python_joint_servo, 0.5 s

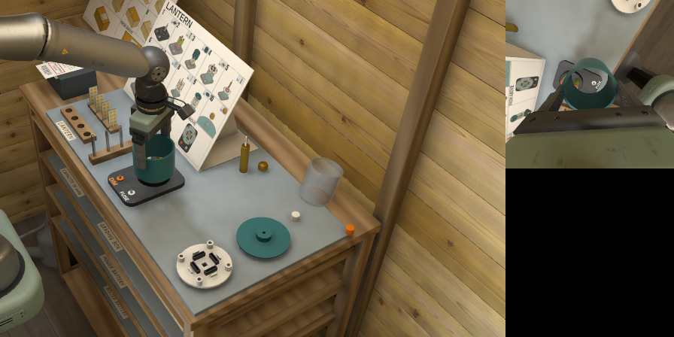R joints -13 5 -15 113 1 61 58, 446 -7 180, 0 0 -100, -87 -50 0, 94. Torso joints 516. Camera -62 -975 1100, 48 58 -66, 81 -58 8
arm.servo_j([-0.233, 0.092, -0.263, 1.978, 0.023, 1.072, 1.006])
arm.gripper.move(0.094)
torso.move(0.516)

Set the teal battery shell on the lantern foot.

arm.servo_j([-0.317, 0.193, -0.193, 1.849, 0.041, 1.101, 1.155])
arm.gripper.move(0.089)
